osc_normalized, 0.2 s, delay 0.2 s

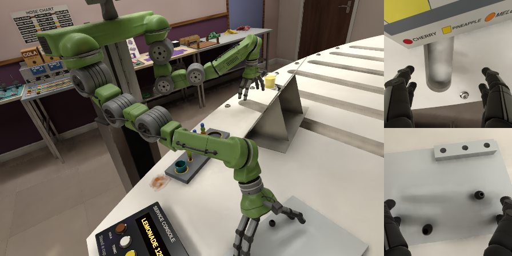R 796 -259 14, 45 -22 -87, -43 -90 0, 126, tips 18 -98 129, 18 99 131, -18 99 131, -18 -99 131. L 446 443 92, 0 0 -100, -28 -96 0, 126, tips 18 74 147, 18 -74 147, -18 -74 147, -18 74 147. Base. Camera 881 -604 595, -55 65 -52, 80 58 -14

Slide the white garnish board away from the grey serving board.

[0.002, -0.001, 0.020, 0.000, 0.000, 0.000, -1.00, 0.000, 0.000, 0.000, 0.000, 0.000, 0.000, 0.000, 0.000, 0.000, 0.000, 0.000, 0.000, -0.001, -0.003, 0.023, 0.000, 0.000, 0.000, -1.00, 0.000, 0.000, 0.000, 0.000, 0.000, 0.000, 0.000, 0.000, 0.000, 0.000, 0.000, 0.000, 0.000, 0.000, 0.000]
